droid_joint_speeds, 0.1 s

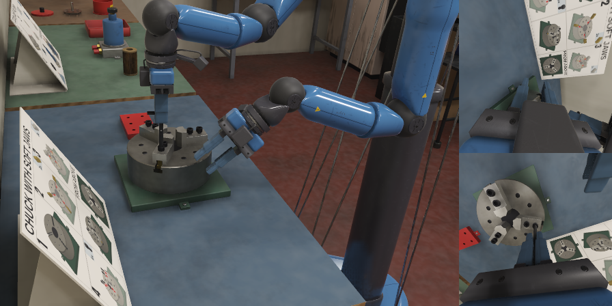R joints -29 48 58 0 -106 35, 615 81 215, 0 0 -100, 11 99 0, 7. L joints 0 -9 119 0 -60 69, 543 217 166, 77 0 -64, 60 -35 72, 30. Torso joints 783. Base. Camera 783 1074 685, -28 -83 -49, -96 29 6

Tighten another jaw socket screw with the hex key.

[0.00, 0.00, 0.00, -0.02, 0.00, 2.14, 1.00, 0.00, 0.00, 0.00, 0.00, 0.00, 0.00, 0.68, 0.000, 0.000, 0.000, 0.00]
